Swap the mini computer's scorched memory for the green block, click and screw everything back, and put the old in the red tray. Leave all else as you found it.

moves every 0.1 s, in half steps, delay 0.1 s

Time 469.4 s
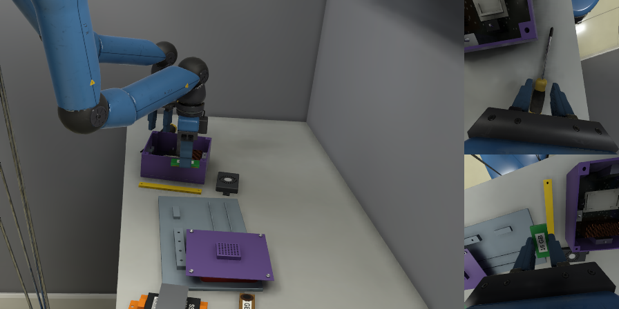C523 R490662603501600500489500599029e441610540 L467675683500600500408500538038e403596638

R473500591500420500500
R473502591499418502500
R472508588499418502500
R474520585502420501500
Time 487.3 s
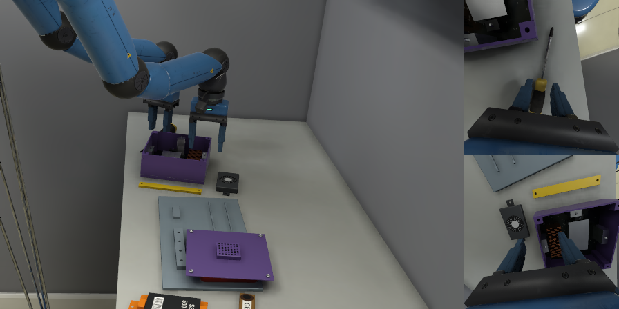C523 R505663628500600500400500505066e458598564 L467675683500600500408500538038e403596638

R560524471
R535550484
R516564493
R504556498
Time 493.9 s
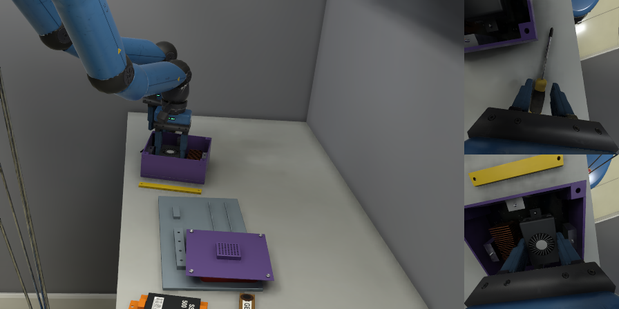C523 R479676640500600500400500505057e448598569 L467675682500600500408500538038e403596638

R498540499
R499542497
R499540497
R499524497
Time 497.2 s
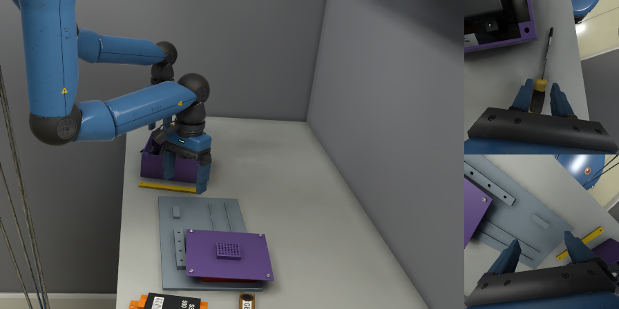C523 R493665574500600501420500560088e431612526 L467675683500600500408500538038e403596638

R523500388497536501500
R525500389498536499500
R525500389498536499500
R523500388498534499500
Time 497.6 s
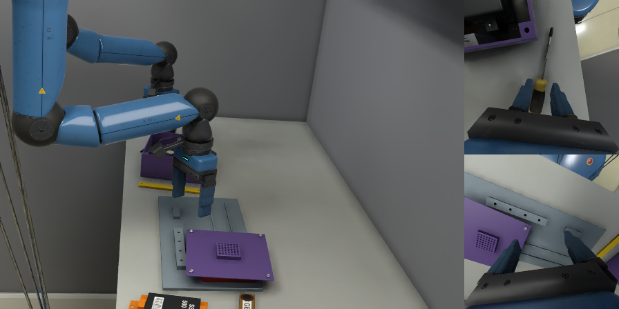C523 R498665549500600501440499580088e424612522 L467675683500600500408500538038e403596638

R523502388498534499500
R526502387498536499500
R521500387497536501500
R514500387497536501500
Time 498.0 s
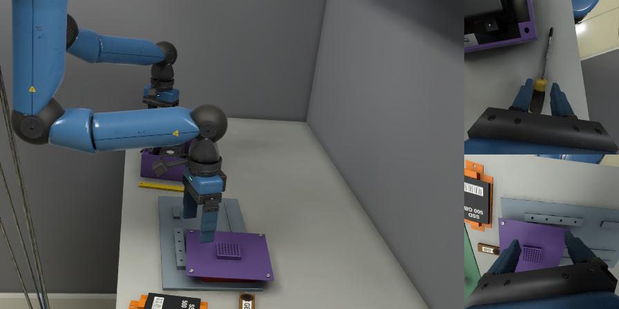C523 R503665525500600501463499593088e423612524 L467675683500600500408500538038e403596638

R497500389498536499500
R477500391498534499500
R463502394497534501500
R460502396499534502500
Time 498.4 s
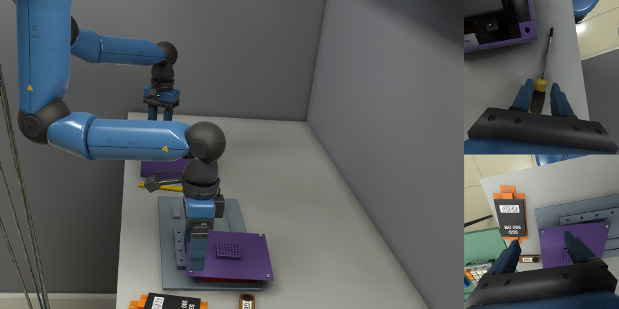C523 R501665501500600501489499599088e425612526 L467675683500600500408500538038e403596638

R466516414500526500500
R478542443498514499500
R490558470497504501500
R497558486
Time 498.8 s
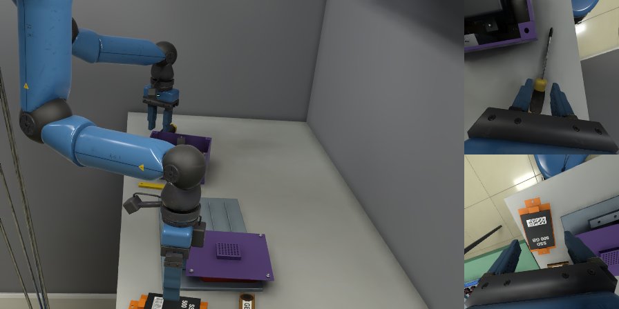C523 R494671485500600501505499600088e426612527 L467675683500600500408500538038e403596638

R500542496
R500520500
hold
hold
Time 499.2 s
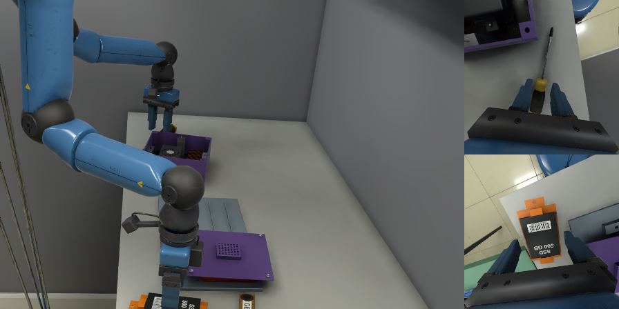C523 R494679484500600500505500600088e427612526 L467675683500600500408500538038e403596638

hold
hold
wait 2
R503512499
R503526499
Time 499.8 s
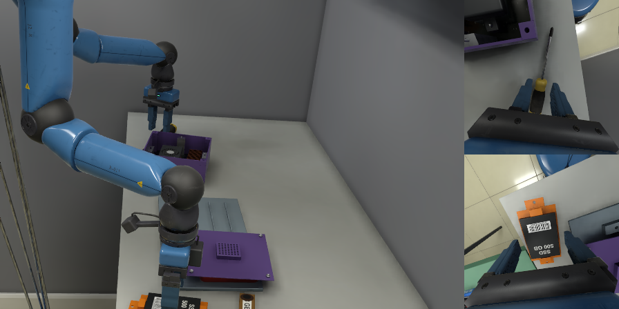C523 R494679484500600500505500600088e427612526 L467675683500600500408500538038e403596638

R503528499
R500522500
R500512500
hold
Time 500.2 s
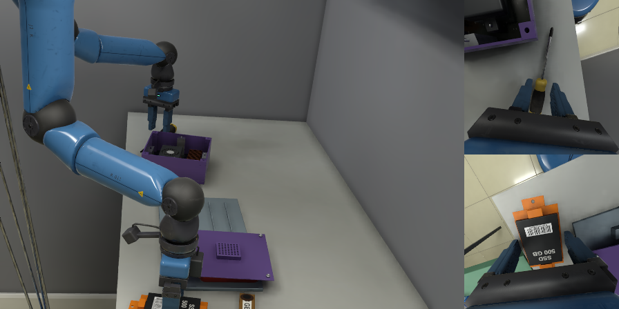C523 R495684484500600500505500600088e428612526 L467675683500600500408500538038e403596638

hold
R500498500500500500460
R500500500500500500460
R500500500500500500460
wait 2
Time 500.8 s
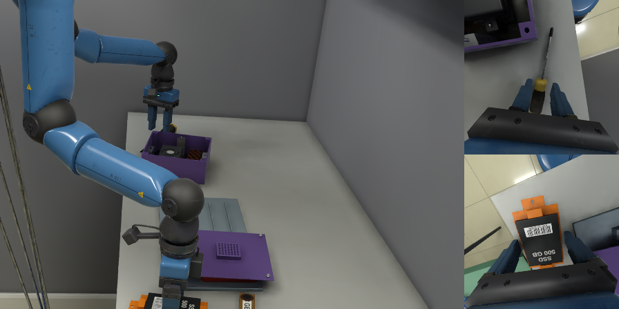C523 R495684484500600500505500600086e428612525 L467675683500600500408500538038e403596638

R500500500500500500460
R500500500500500500490
R500500500500500500490
R500500500500500500490
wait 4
R500472500
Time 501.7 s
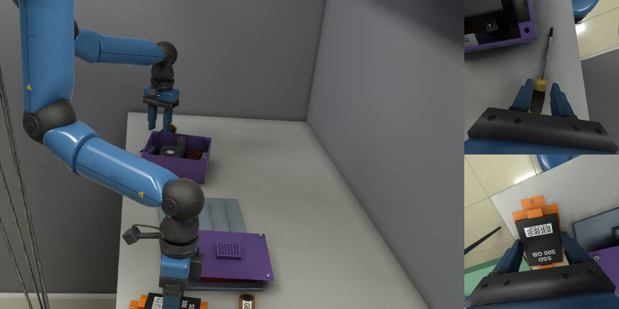C523 R495684484500600500505500600076e428612525 L467675683500600500408500538038e403596638

R500444500
R498420499
R499408502
R503426514
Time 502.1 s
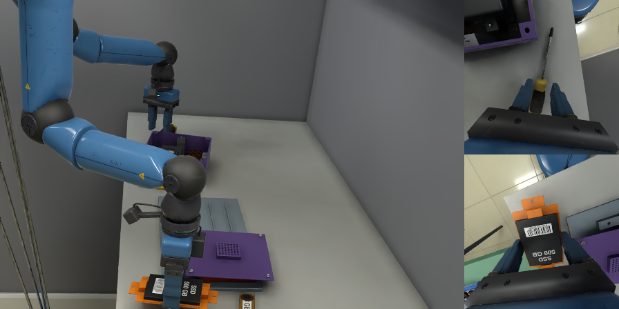C523 R495671484500600500505500600076e427612526 L467675683500600500408500538038e403596638

R511454532
R518478562
R526494588
R531500600
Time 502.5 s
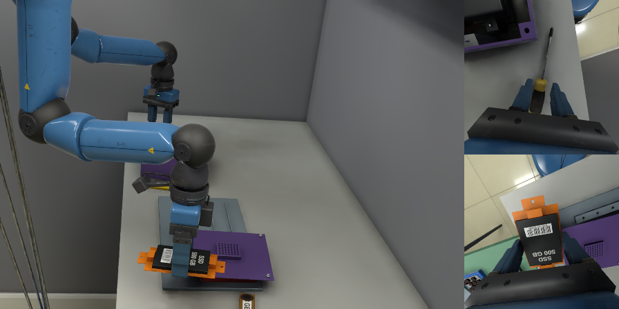C523 R498662494500600500505500600076e425612526 L467675683500600500408500538038e403596638

R529500606
R517500608
R501500610
R490500610
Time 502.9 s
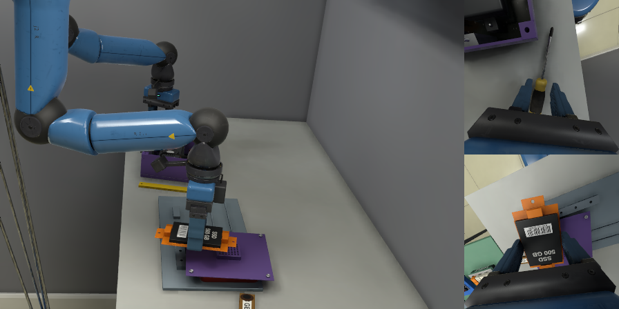C523 R502662517500600499505501600076e424612525 L467675683500600500408500538038e403596638

R485500610
R482500611
R482500611
R482500611
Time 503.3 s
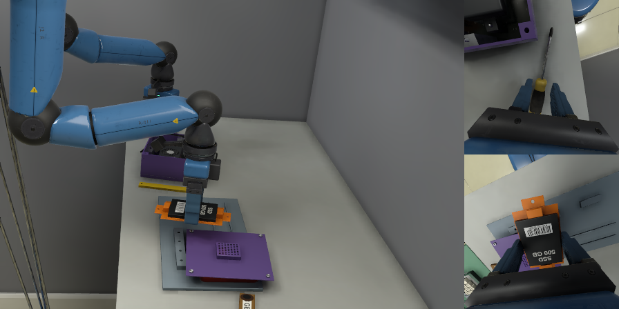C523 R499662542500600499505501600076e422611523 L467675683500600500408500538038e403596638

R482500611
R482500611
R482500611
R484500612
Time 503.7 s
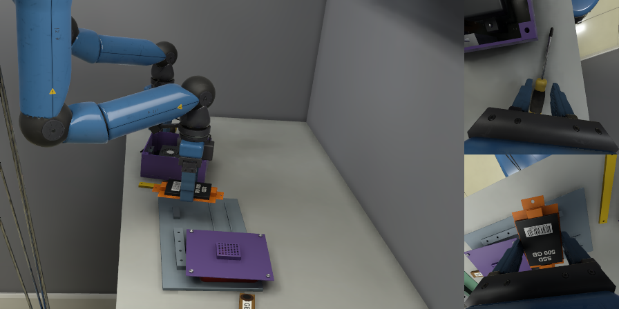C523 R495662566500600499505501600076e427612523 L467675683500600500408500538038e403596638

R484500612
R484500612
R484498612
R484498612
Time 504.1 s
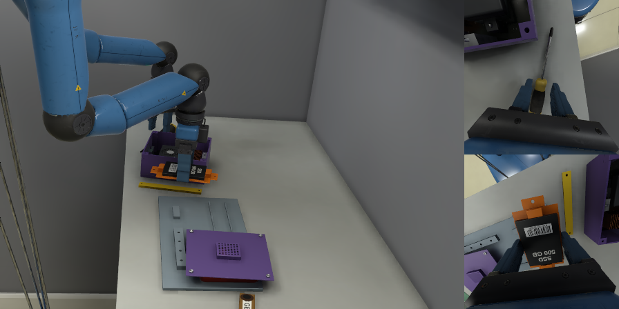C523 R491662590500600499505501600076e436611531 L467675683500600500408500538038e403596638

R482500611
R482500611
R483498614
R484498612
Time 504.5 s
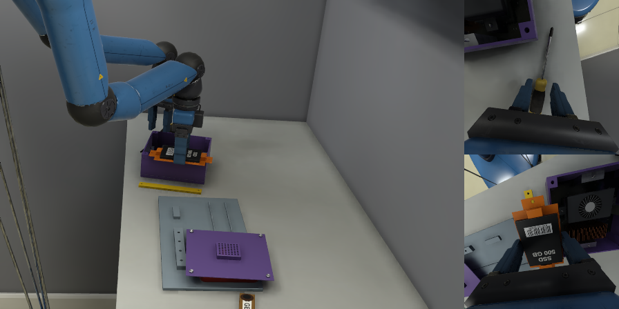C523 R487663614500600499505501600076e443608545 L467675683500600500408500538038e403596638

R484498607
R485502591
R488510570
R495522539
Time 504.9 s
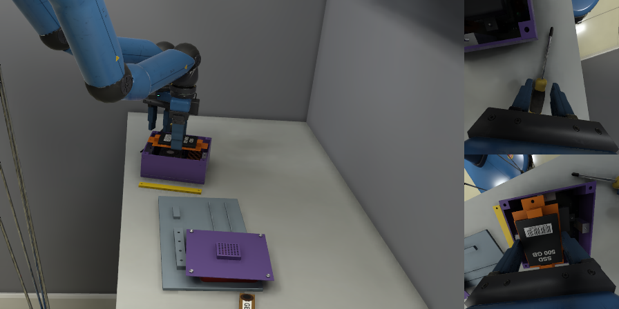C523 R484663636500600499505501600076e448601563 L467675683500600500408500538038e403596638

R499530513
R500524500
hold
R501504498
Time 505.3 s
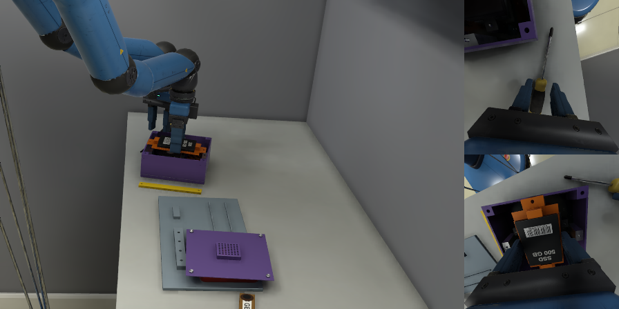C523 R483668640499600500505500600076e450598568 L467675683500600500408500538038e403596638

hold
hold
hold
hold
hold
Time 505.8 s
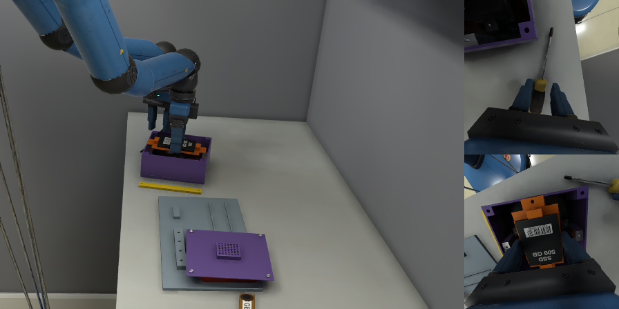C523 R483668640498600500505500600076e450598568 L467675683500600500408500538038e403596638

R504514498500502496500
R508524498500504493500
R508528498
R505530499
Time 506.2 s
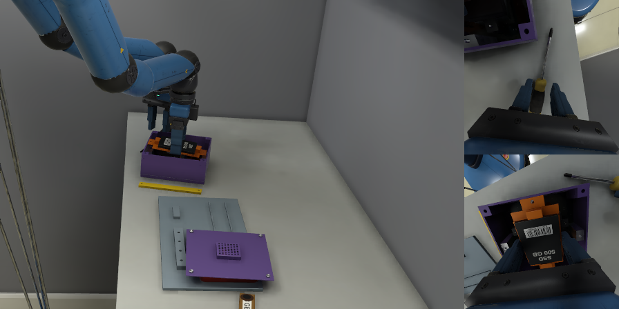C523 R484670640501600500506500600076e450597569 L466675682500600500408500538038e403596638

R503516499
hold
hold
hold
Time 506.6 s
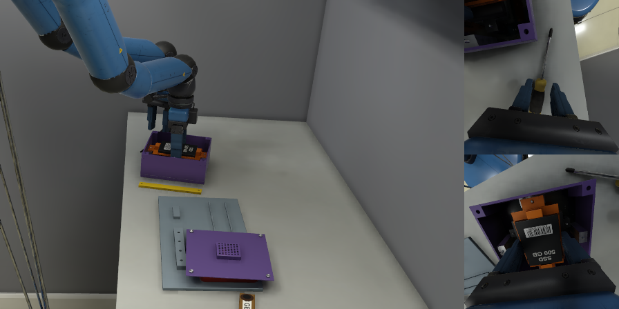C523 R484672640503600500506500600076e450598569 L466675682500600500408500538038e403596638

R501518498
R501528498
R501536498
R501542498
R503542499
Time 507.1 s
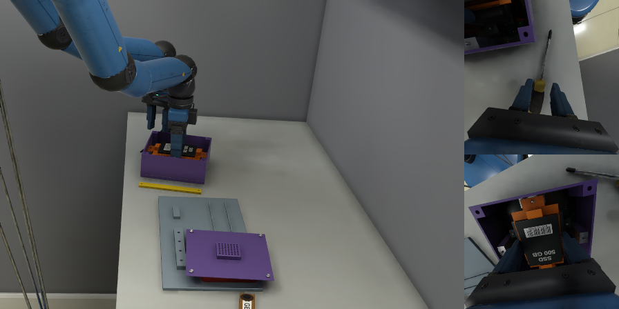C523 R484672640503600500506500600076e450597570 L466675682500600501408500538038e403596638

R501540498
R501526498
R501510498
R501504498
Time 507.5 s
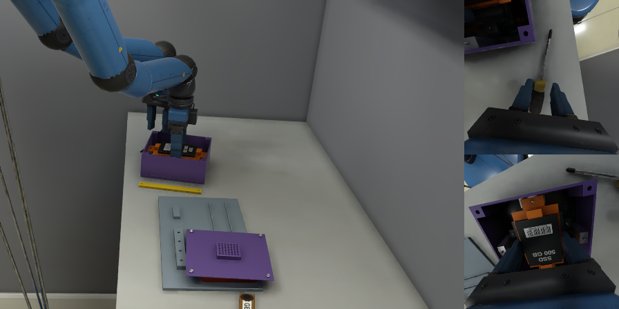C523 R484672640503600500506500600076e450597570 L466675682500600500408500538038e403596638

R501502498
R502500501
hold
hold
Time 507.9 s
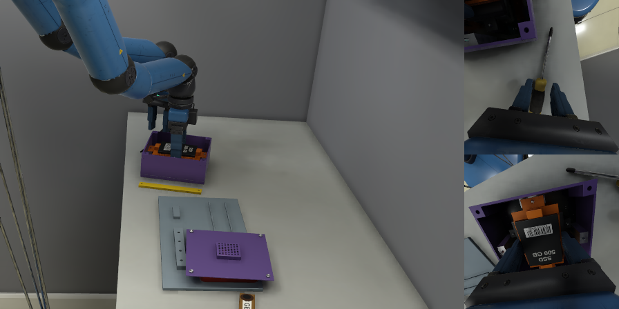C523 R484672640503600500506500600076e450598568 L466675683500600500408500538038e403597638

hold
R500500500501500503512
hold
hold
hold
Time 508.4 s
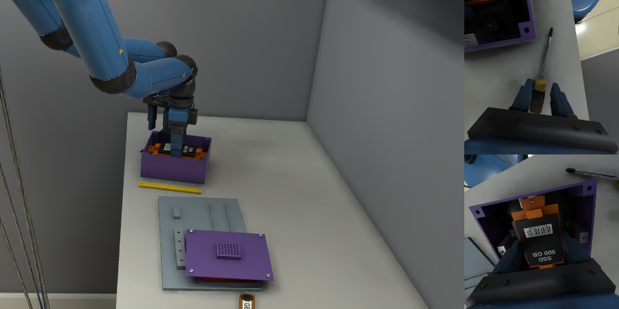C523 R484672640503600500506500600076e449598568 L467675683500600500408500538038e403597638

hold
R501500498
R501496498
R499476497
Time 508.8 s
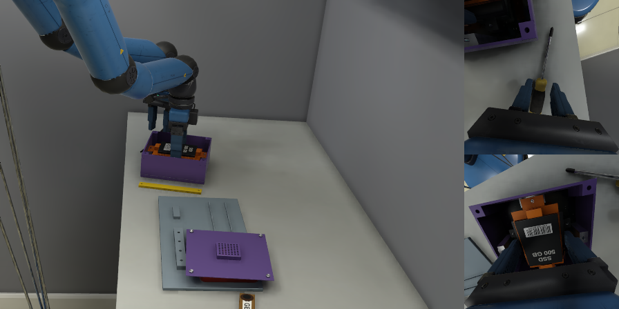C523 R484672640502600500506500600088e450598568 L467675683500600500408500538038e403596638

R497458489
R497460463
R497474435500500500460
R495488411500500500460
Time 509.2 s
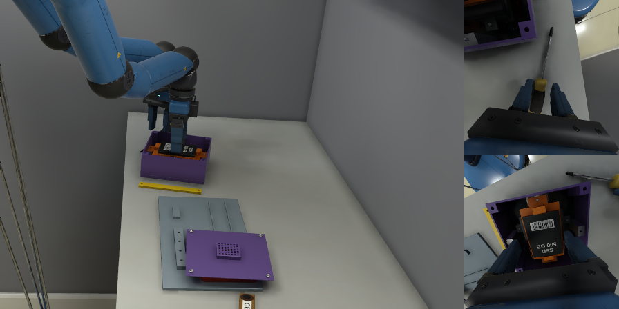C523 R484665636502600500506499600088e448601564 L467675683500600500408500538038e403596638

R494498398498498499460
R494506398497498501460
R494516410499500502461
R496540441
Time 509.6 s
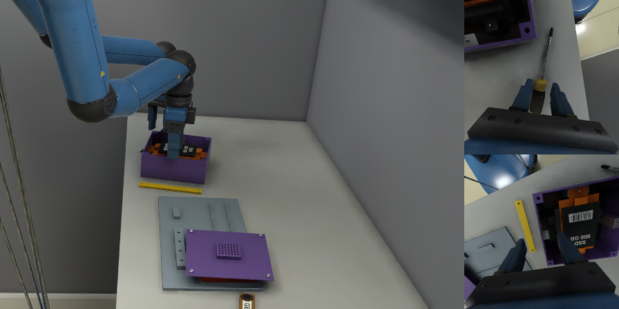C523 R483664616502600500505500600057e442608546 L467675683500600500408500538038e403596638

R499562471
R502564489
R501552498
R500530500
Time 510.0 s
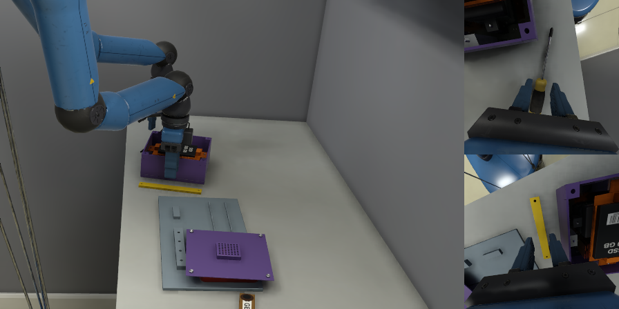C523 R483675607501600500505500600032e439610540 L467675683500600500408500538038e403596638

R500508500
hold
hold
hold
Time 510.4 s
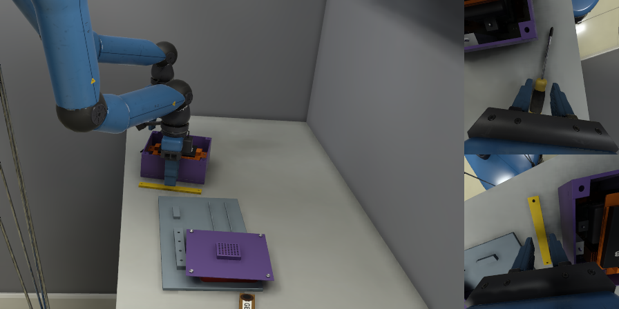C523 R483679607501600500506500600032e439610540 L467675683500600500408500538038e403596638

hold
hold
R500512500500498500500
R500524500499498502500
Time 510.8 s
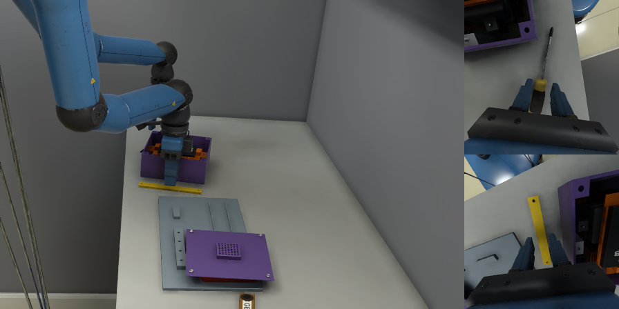C523 R483679607501600500505500600032e439610540 L467675683500600500408500538038e403596638

R499526502
R499520502
R498510499
hold
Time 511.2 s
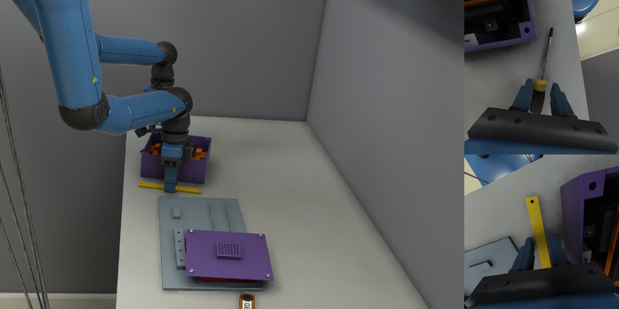C523 R483684608500600500505500600032e440609542 L467675683500600500408500538038e403596638

hold
R500500500500500500468
hold
R500500500
hold
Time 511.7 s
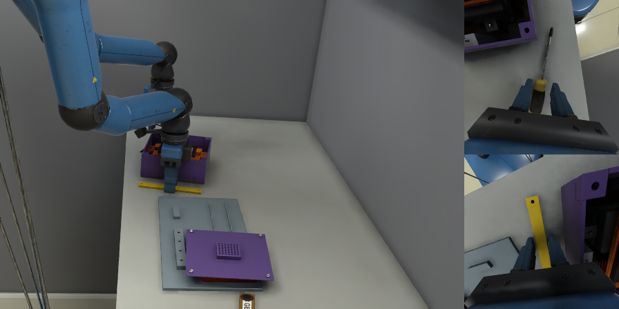C523 R483684607500600500505500600021e440609542 L467675683500600500408500538038e403596638

hold
hold
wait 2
R500472500
R500444500500496500500
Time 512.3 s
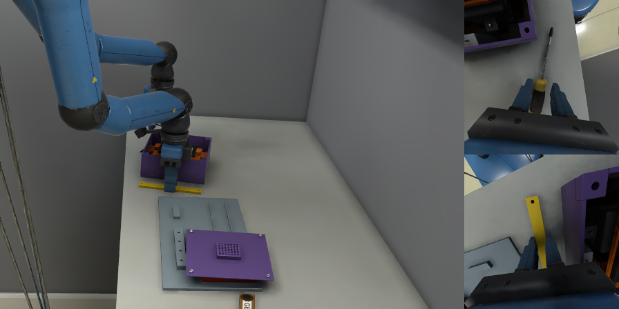C523 R483684607500600500505500600019e440610542 L467675683500600500408500538038e403596638

R498428499500482500500
R500424500500462500500
R500434507500442500500
R500450519499428502500
